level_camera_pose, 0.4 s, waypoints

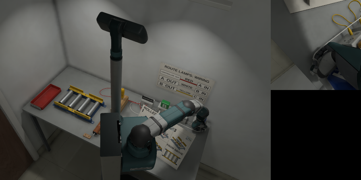R 626 1437 916, 65 76 -11, -72 65 24, 0, tips 18 36 106, 19 56 109, 7 45 63. Base. Camera 1473, 5 73 68, 100 -7 0
R657859479565576489428565524000t500500500i500500500m500500500 B500500500

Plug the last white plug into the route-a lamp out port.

R656859479565576490428565524011t499492501i499509499m500500508
